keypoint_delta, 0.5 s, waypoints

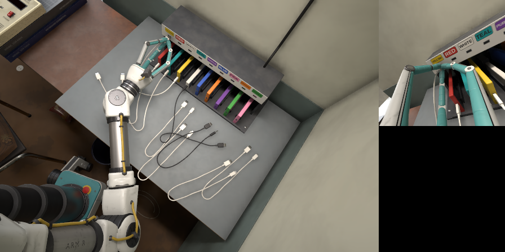R -24 693 533, 51 1 86, 41 88 -25, 2, tips 0 -8 198, 4 1 198, -9 5 199. Base. Camera 841, 8 95 31, 100 -8 0

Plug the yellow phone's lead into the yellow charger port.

R499500506508504495504496497t499508498i498499499m508490496 B500500500
